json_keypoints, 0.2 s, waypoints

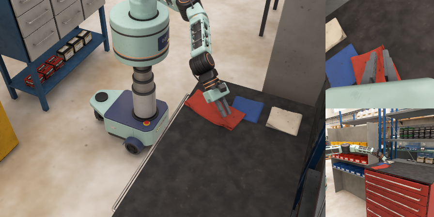R 723 -602 1058, 66 -35 -67, -47 -88 0, 13. Camera 916 -1555 2025, -32 64 -70, 90 44 -1
{"arm": {"points": [644.3, -560.2, 1138.6, 730.9, -587.3, 1058.2, 715.1, -616.7, 1058.1]}}

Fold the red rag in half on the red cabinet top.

{"arm": {"points": [609.7, -528.5, 1173.6, 700.1, -554.0, 1096.2, 679.8, -588.8, 1094.5]}}
